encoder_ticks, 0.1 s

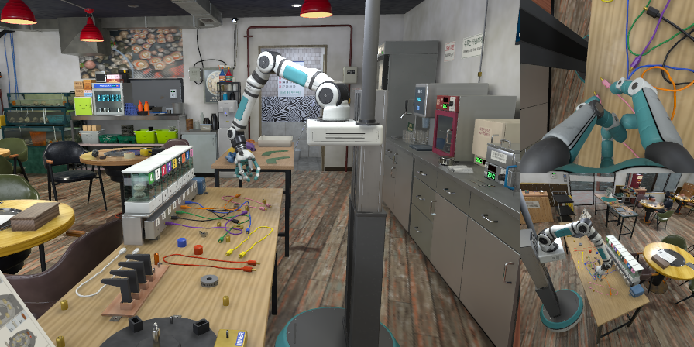R joints 31 59 94 10 58 12, 436 -184 977, -36 39 -85, 54 -66 -53, 39, tips 0 28 100, 20 -6 146, 16 22 108, -16 22 109, -20 -6 146. Torso joints 919. Base. Camera 183 1751 1418, 10 -97 -21, -99 -11 -1
2402,2721,3114,2161,2710,2179,39,0,28,100,20,-6,146,16,22,108,-16,22,109,-20,-6,146,919,0,0,2048

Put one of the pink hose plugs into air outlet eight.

2395,2747,3107,2111,2694,2119,39,0,28,100,20,-6,146,16,22,108,-16,22,109,-20,-6,146,919,0,0,2048
